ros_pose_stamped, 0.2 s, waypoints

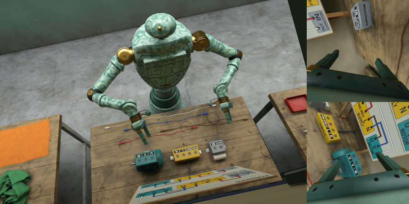R 566 -210 266, 79 28 -55, 60 -16 78, 110. L 523 333 140, 90 5 -43, -41 44 -80, 110. Base. Camera 923 -141 1320, -49 1 -87, 19 98 -9
right_pose: {position: {x: 0.5661, y: -0.2097, z: 0.2663}, orientation: {x: 0.628, y: 0.617, z: 0.429, w: 0.202}}
right_gripper: {position: 0.1100}
left_pose: {position: {x: 0.5227, y: 0.3328, z: 0.1400}, orientation: {x: -0.458, y: 0.710, z: -0.264, w: 0.465}}
left_gripper: {position: 0.1100}
base: {forward: 0.0000, left: 0.0000, turn_left: 0.000}

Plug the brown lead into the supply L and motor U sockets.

right_pose: {position: {x: 0.5551, y: -0.1924, z: 0.2411}, orientation: {x: 0.616, y: 0.671, z: 0.368, w: 0.188}}
left_pose: {position: {x: 0.5226, y: 0.3327, z: 0.1400}, orientation: {x: -0.458, y: 0.710, z: -0.264, w: 0.465}}
base: {forward: 0.0003, left: 0.0000, turn_left: 0.000}
